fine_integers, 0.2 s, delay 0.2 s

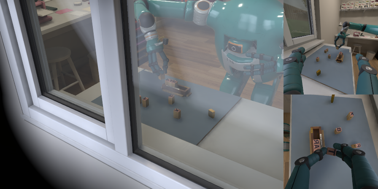R 526 -198 876, 20 48 -86, 98 -8 18, 17, tips 0 -18 146, 12 14 146, -12 18 147. L 481 168 989, 33 -94 -7, -95 -32 -2, 126, tips 0 75 145, 12 -74 147, -12 -74 147. Camera 1596 551 1521, -67 -55 -50, -61 79 -5
52556,-19848,87618,-20392,-19753,-7217,1663,0,-1754,14565,1151,1407,14564,-1151,1830,14692,48090,16751,98862,15031,-10940,14208,12610,0,7516,14543,1151,-7410,14652,-1151,-7410,14652

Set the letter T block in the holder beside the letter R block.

48318,-13184,84615,-16227,-22355,-6545,1515,0,-1654,14465,1152,1624,14599,-1152,1457,14574,48078,16753,98906,15028,-10947,14215,12610,0,7516,14544,1152,-7410,14652,-1151,-7410,14652
